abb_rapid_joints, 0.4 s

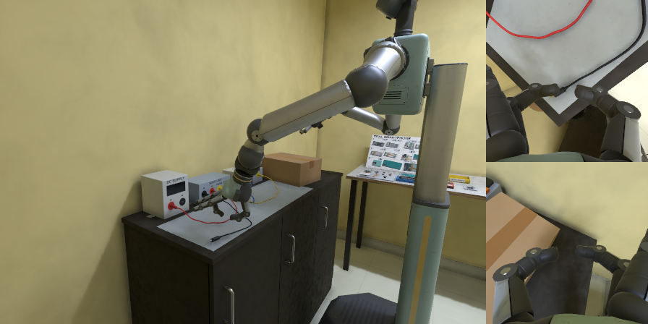R joints 2 40 -4 126 -43 -56 135, 588 -277 1138, 82 6 -57, 32 -87 37, 21, tips 0 -20 129, 23 102 129, 0 18 131, -23 103 129. L joints -24 71 4 79 -44 -6 102, 419 654 921, 39 2 -92, -76 -56 -33, 20, tips 0 19 129, 23 -101 131, 0 -18 131, -23 -103 129. Torso joints 924. Base. Camera -95 1273 1270, 58 -79 -20, -81 -59 1
T_ROB_R: MoveAbsJ [2.3,40.3,-3.6,126.1,-42.9,-55.6,135.1], vmax, fine, tool0;
T_ROB_R: g_MoveTo 21.0;
T_ROB_R: Set_thumb [0.0,-20.2,129.1];
T_ROB_R: Set_index [23.0,102.4,129.4];
T_ROB_R: Set_middle [0.0,18.5,131.1];
T_ROB_R: Set_ring [-23.0,102.5,129.0];
T_ROB_L: MoveAbsJ [-24.2,70.9,4.4,78.5,-43.9,-6.1,101.9], vmax, fine, tool0;
T_ROB_L: g_MoveTo 19.5;
T_ROB_L: Set_thumb [0.0,19.4,128.5];
T_ROB_L: Set_index [23.0,-100.9,130.7];
T_ROB_L: Set_middle [0.0,-17.8,130.7];
T_ROB_L: Set_ring [-23.0,-102.9,128.9];
Set_torso [924.4];
Set_base [0.0,0.0,0.0];

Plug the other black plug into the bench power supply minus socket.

T_ROB_R: MoveAbsJ [2.3,40.3,-3.7,126.1,-42.8,-55.6,135.0], vmax, fine, tool0;
T_ROB_R: g_MoveTo 21.6;
T_ROB_R: Set_thumb [0.0,-20.1,129.2];
T_ROB_R: Set_index [23.0,102.5,129.6];
T_ROB_R: Set_middle [0.0,18.0,131.2];
T_ROB_R: Set_ring [-23.0,102.3,129.3];
T_ROB_L: MoveAbsJ [-30.1,64.9,12.4,84.2,-39.3,-16.7,114.0], vmax, fine, tool0;
T_ROB_L: g_MoveTo 19.3;
T_ROB_L: Set_thumb [0.0,19.2,128.6];
T_ROB_L: Set_index [23.0,-103.2,128.5];
T_ROB_L: Set_middle [0.0,-17.7,130.8];
T_ROB_L: Set_ring [-23.0,-102.9,129.1];
